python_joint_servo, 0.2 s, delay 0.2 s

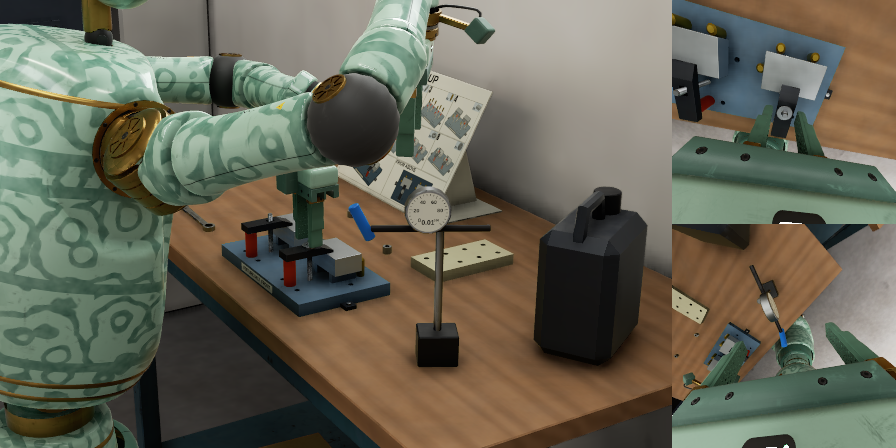R joints 148 67 -100 112 -120 147 -152, 397 -334 333, -1 0 -100, -61 -79 0, 110. L joints 95 7 -85 105 123 -119 -42, 409 -38 95, 1 0 -100, 1 -100 0, 32. Torso joints 224. Base. Camera -329 -1454 716, 45 82 -35, 87 -49 -1
right.servo_j([2.590, 1.170, -1.738, 1.963, -2.087, 2.572, -2.656])
right.gripper.move(0.110)
left.servo_j([1.665, 0.120, -1.478, 1.827, 2.145, -2.069, -0.739])
left.gripper.move(0.032)
torso.move(0.224)
base.move(0.000, 0.000, 0.000)

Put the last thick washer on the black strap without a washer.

right.servo_j([2.591, 1.171, -1.738, 1.963, -2.088, 2.573, -2.658])
left.servo_j([1.743, 0.327, -1.473, 1.992, 2.239, -2.060, -0.654])
